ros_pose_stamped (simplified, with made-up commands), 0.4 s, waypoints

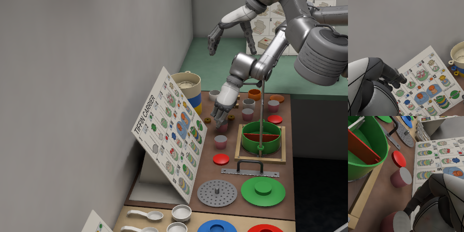R 709 -76 37, 31 -5 -95, 25 97 3, 27, tips 13 18 134, 16 76 136, 7 47 80, -11 43 71. L 650 62 396, 0 0 -100, -100 0 0, 104, tips 9 10 133, 25 -112 135, 6 -113 135, -11 -113 131. Base. Camera 539 1319 950, 21 -82 -53, -98 -20 -7
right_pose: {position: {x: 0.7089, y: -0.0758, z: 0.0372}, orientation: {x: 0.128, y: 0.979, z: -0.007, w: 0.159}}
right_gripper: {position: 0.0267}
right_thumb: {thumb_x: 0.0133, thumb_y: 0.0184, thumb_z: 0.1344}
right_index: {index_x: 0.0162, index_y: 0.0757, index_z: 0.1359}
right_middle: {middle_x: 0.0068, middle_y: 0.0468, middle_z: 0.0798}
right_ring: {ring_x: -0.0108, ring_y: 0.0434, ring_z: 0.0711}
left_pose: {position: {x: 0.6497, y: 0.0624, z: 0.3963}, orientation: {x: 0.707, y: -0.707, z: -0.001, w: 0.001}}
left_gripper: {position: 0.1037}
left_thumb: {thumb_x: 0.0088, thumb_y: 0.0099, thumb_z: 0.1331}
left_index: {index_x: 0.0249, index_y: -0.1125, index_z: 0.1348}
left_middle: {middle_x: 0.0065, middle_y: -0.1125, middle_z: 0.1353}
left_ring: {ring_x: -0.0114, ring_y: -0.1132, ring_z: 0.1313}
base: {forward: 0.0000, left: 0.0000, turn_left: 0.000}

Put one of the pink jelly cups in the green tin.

right_pose: {position: {x: 0.7072, y: -0.0761, z: 0.0585}, orientation: {x: 0.132, y: 0.979, z: -0.010, w: 0.155}}
right_gripper: {position: 0.0106}
right_thumb: {thumb_x: 0.0143, thumb_y: 0.0265, thumb_z: 0.1334}
right_index: {index_x: 0.0173, index_y: 0.0675, index_z: 0.1338}
right_middle: {middle_x: 0.0069, middle_y: 0.0468, middle_z: 0.0749}
right_ring: {ring_x: -0.0108, ring_y: 0.0435, ring_z: 0.0664}
left_pose: {position: {x: 0.6497, y: 0.0629, z: 0.3961}, orientation: {x: 0.707, y: -0.707, z: -0.001, w: 0.000}}
base: {forward: -0.0001, left: -0.0002, turn_left: 0.000}
